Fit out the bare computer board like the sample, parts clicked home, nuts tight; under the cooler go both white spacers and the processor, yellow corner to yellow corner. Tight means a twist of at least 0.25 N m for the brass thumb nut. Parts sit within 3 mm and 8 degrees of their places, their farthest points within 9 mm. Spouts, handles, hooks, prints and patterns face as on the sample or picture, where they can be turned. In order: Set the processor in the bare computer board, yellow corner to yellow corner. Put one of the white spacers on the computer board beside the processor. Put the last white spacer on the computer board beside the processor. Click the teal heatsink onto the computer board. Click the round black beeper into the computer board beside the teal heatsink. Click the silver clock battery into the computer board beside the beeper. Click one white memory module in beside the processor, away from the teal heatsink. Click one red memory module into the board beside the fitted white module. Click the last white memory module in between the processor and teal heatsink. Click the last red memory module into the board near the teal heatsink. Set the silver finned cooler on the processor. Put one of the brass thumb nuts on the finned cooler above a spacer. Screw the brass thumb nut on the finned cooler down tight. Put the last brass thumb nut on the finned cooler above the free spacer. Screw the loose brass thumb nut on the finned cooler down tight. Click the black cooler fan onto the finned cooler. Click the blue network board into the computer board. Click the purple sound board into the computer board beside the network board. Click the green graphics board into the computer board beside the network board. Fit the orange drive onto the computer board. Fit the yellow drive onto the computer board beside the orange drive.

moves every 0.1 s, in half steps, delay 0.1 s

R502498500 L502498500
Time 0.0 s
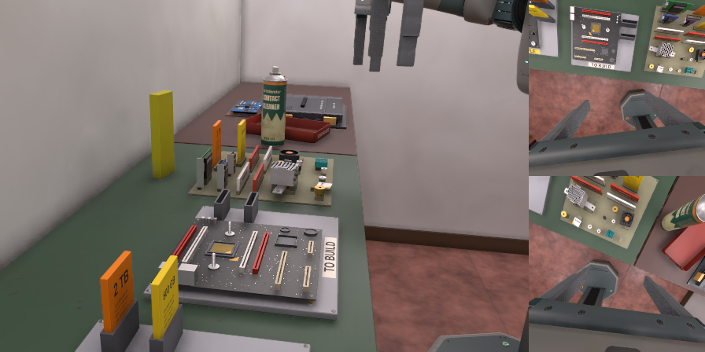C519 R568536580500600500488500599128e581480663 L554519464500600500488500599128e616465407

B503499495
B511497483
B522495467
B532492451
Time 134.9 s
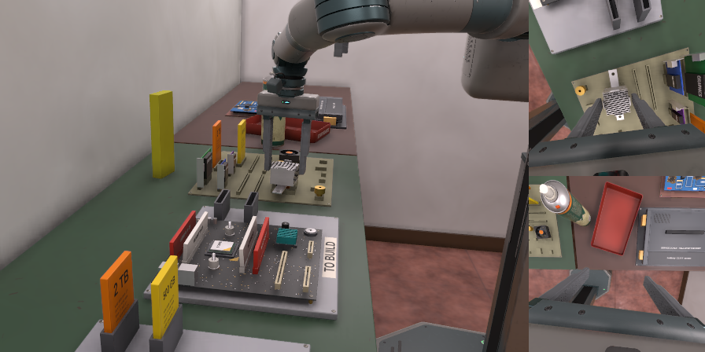C519 R563536660500600500527500596128e622483719 L516589525500600500404500527064e534497445

L501498498500500500493
hold
L501498498500500500493
hold
hold
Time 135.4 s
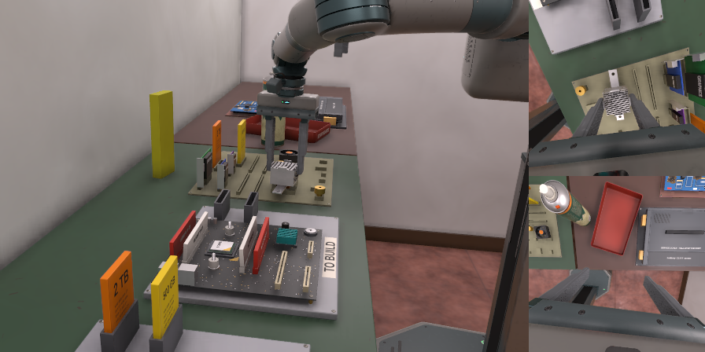C519 R563536660500600500527500596128e622483719 L516589524500600500404500527059e534497445

L502498501500500500504
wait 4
L503484499
L501468498
L498444490
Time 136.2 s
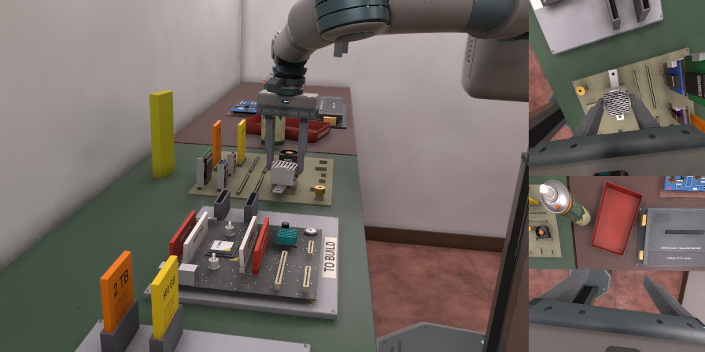C519 R563536660500600500527500596128e622483719 L516587525500600500404500527059e534496445

L495428479e514464482
L488430453500498500500e527464465
L480442429500496500500e541472447
L471466399e555486432
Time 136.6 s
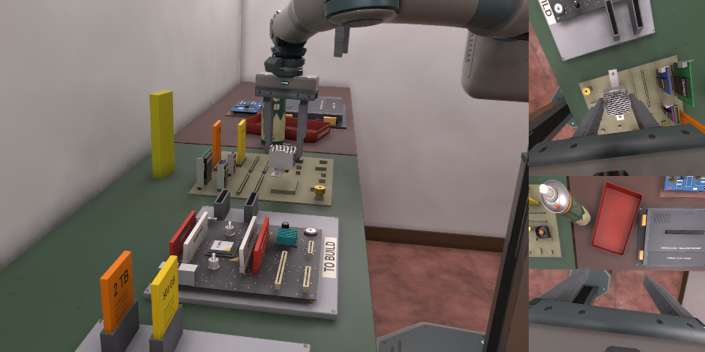C519 R563536660500600500527500596128e622483719 L514576518500600500403500526059e539491438

L462484381500494500500
L457496370500494500500
L457498365500494500500
L457498365499494502500
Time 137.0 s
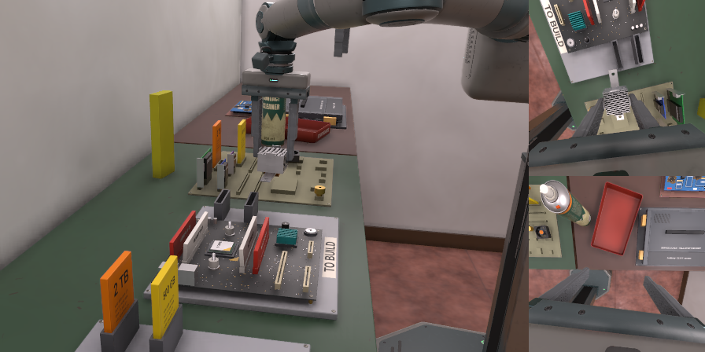C519 R563536660500600500527500596128e622483719 L507575497500600501403500523059e551491425

L457498365497494501500e557504451
L457496365497494501500
L456496367497494501500
L458498368499494502500
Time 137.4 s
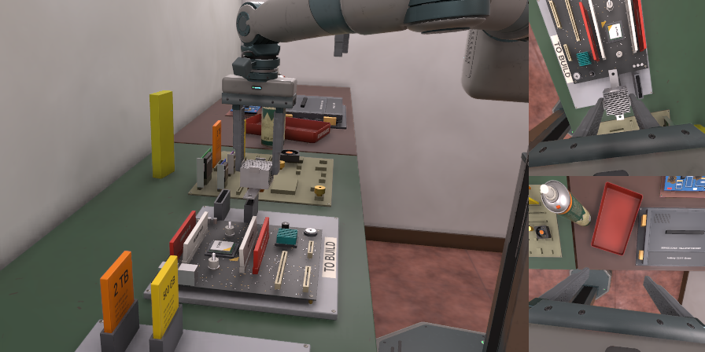C519 R563536660500600500527500596128e622483719 L499575474501600501402500520059e561493417

L458498368499494502500
L460496369
L461498374497494501500
L466504392
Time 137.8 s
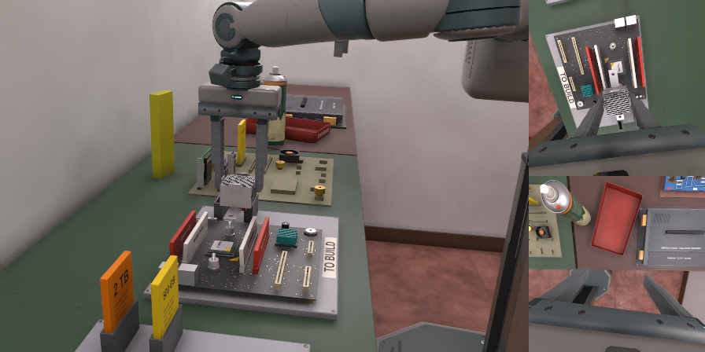C519 R563536660500600500527500596128e622483719 L492575454500600501401500517059e566494413

L473514416497496501500e499502502
L483524446e493500505
L492528471
L498520490
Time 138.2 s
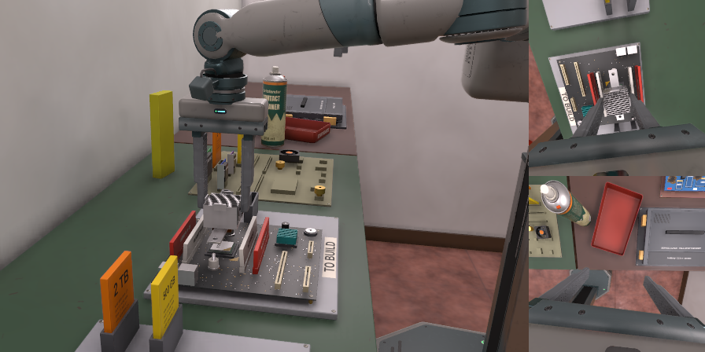C519 R563536660500600500527500596128e622483719 L487579439500600500401500515059e567495412

hold
hold
hold
hold
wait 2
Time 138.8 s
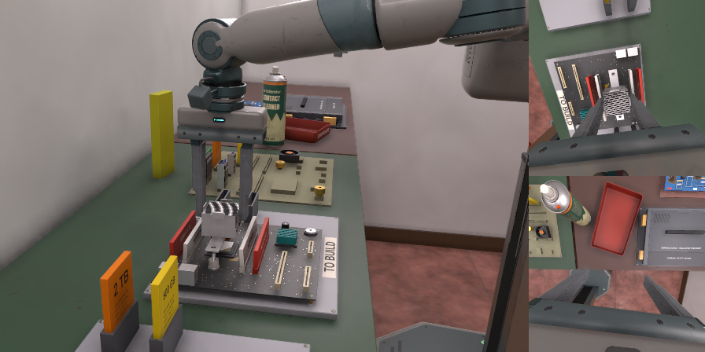C519 R563536660500600500527500596128e622483719 L487580439500600500401500515059e567495412

L503494504
hold
L502494505
L503496504
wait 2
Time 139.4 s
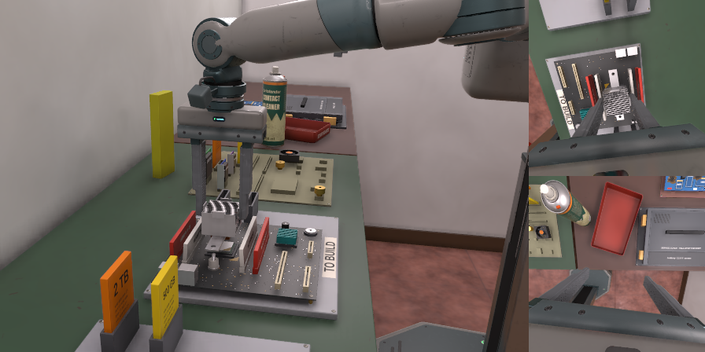C519 R563536660500600500527500596128e622483719 L487580439500600500401500515059e567495413

L504498500
L504502500
L504504500
L502508501
L502508501
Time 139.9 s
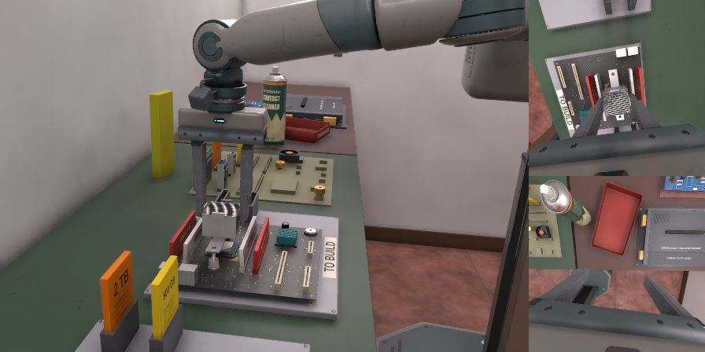C519 R563536660500600500527500596128e622483719 L488581439500600500401500515059e567495412

L502510501
L504510502
L504510502
L504508502
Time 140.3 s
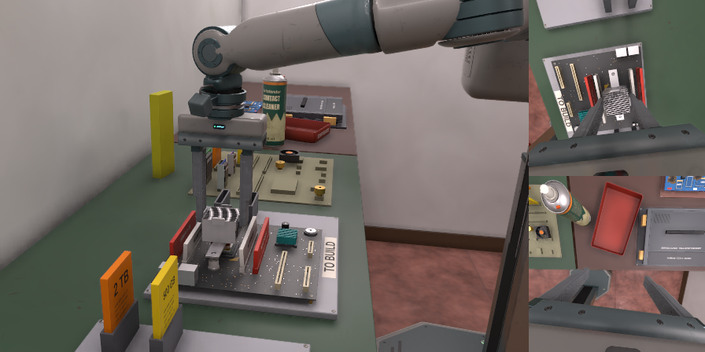C519 R563536660500600500527500596128e622483719 L488584439500600500401500515059e566496413

L502506501
L502504501
hold
L504500502500498500500
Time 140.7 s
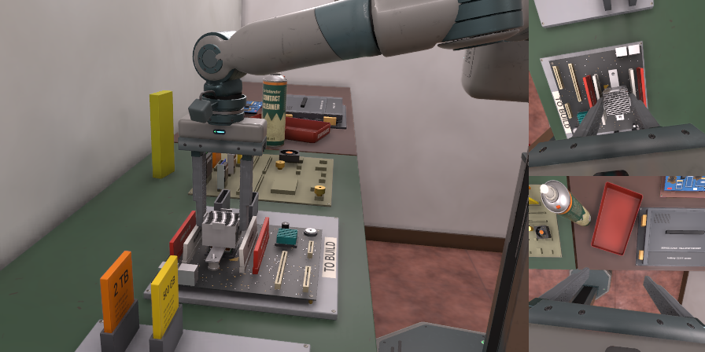C519 R563536660500600500527500596128e622483719 L487585439500600500401500515059e566496413

hold
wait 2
L502496501
hold
hold
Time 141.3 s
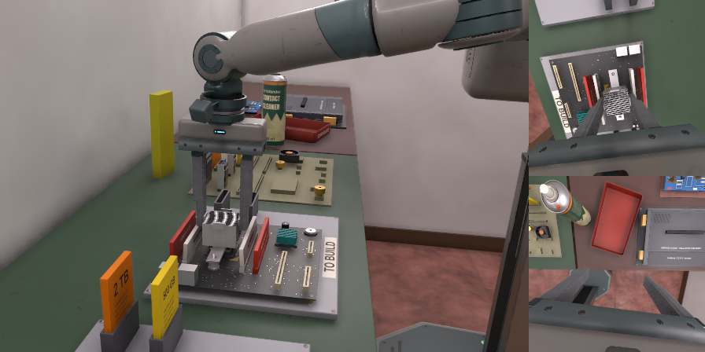C519 R563536660500600500527500596128e622483719 L488585439500600500401500514059e566496413

hold
L502498501500500500510
L504500502500500500506
hold
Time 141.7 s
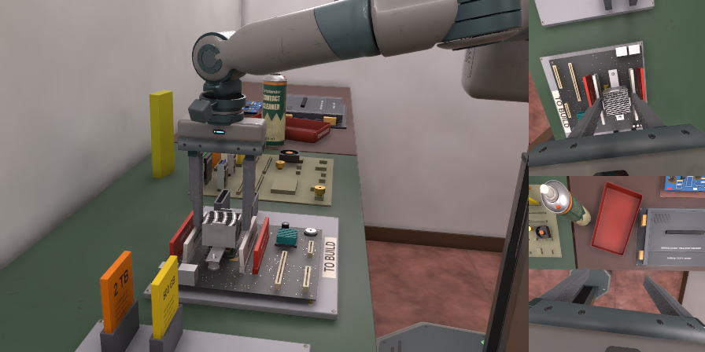C519 R563536660500600500527500596128e622483719 L487585439500600500401500514065e566496413

hold
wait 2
L503492499
L503480499
L502464501
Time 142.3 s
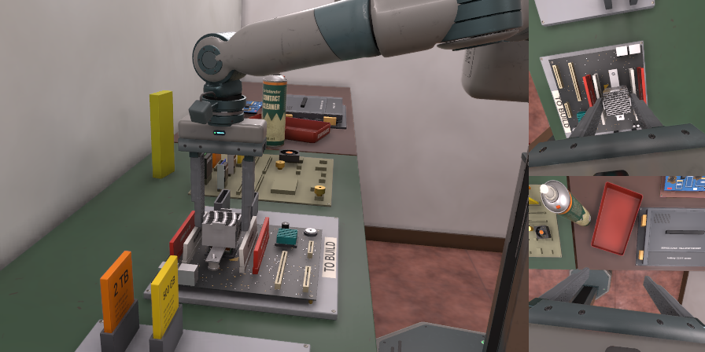C519 R563536660500600500527500596128e622483719 L488585439500600500401500514065e566496413

L502448505
L505444516
L511456539500496500500
L518474566500490500496
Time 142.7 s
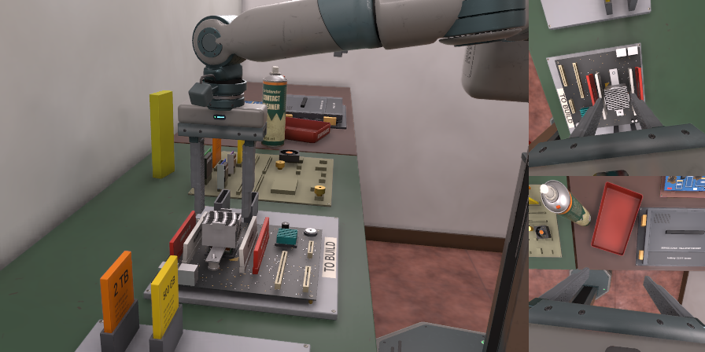C519 R563536660500600500527500596128e622483719 L488577441500600500401500514065e567495412

L523488595500484500500
L527494618500480500497
L532498631500480500500e461492527
L534498635500478500500e453486534
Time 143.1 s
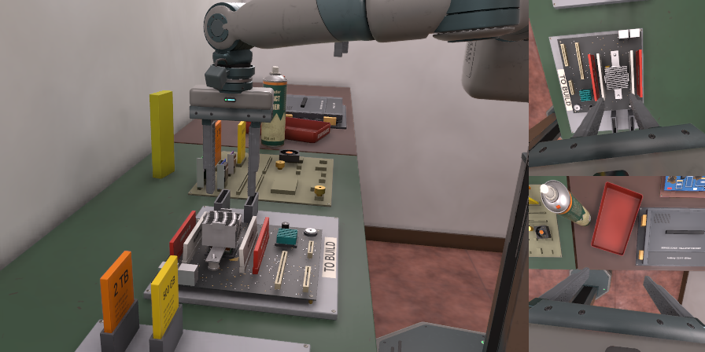C519 R563536660500600500527500596128e622483719 L491575454500600500400500506058e565494414

L533498636501478498500
L533496636503478499495
L533498636503478499500
L533498636502478501497
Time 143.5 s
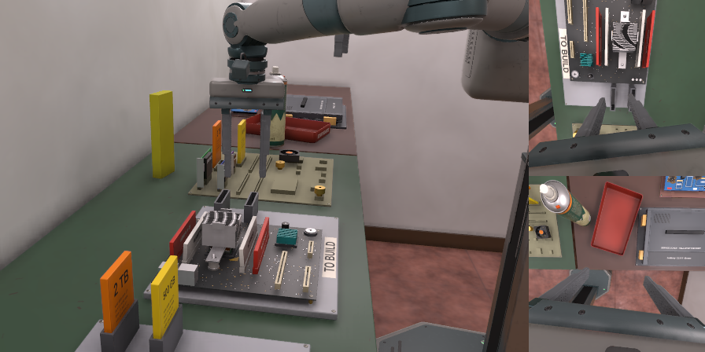C519 R563536660500600500527500596128e622483719 L497575480500600500400500492053e554492422

L533498636500478500500
L533498636500478500500e428492575
L533498636502478501500e430488579
L533498636502478501495
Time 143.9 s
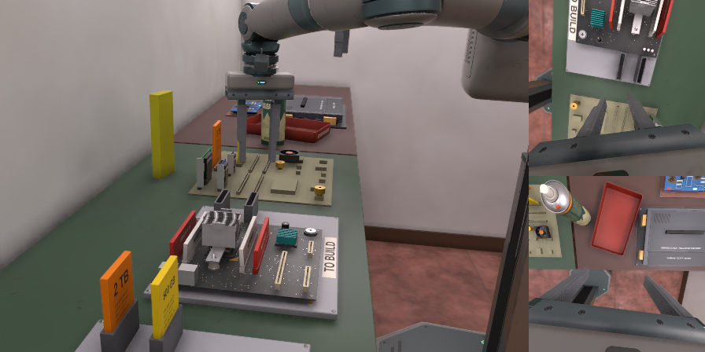C519 R563536660500600500527500596128e622483719 L502575504500600499402500478050e543491434

L534498635502478501500
L531496635501478498497
L532498634501478498500
L531500635502478501500e439494615
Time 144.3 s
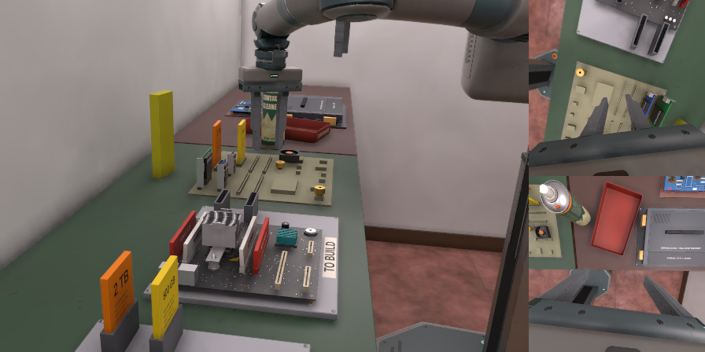C519 R563536660500600500527500596128e622483719 L507575527500600500406500466042e531490450

L534500635502478501500
L532506631502478501495
L530524621502478501500
L527546601502482501500
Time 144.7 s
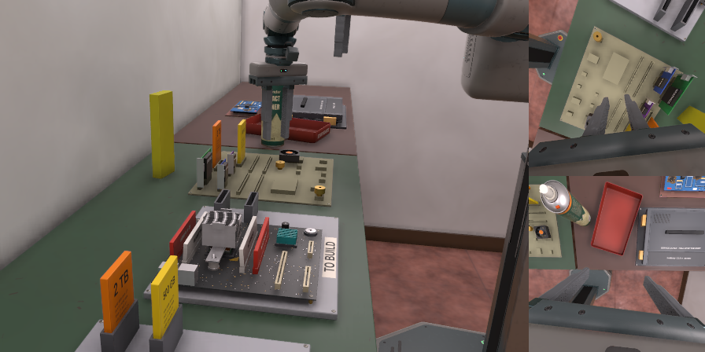C519 R563536660500600500527500596128e622483719 L512576550500600500411500453037e522490471

L519568573
L513574545
L507564522
L505546507
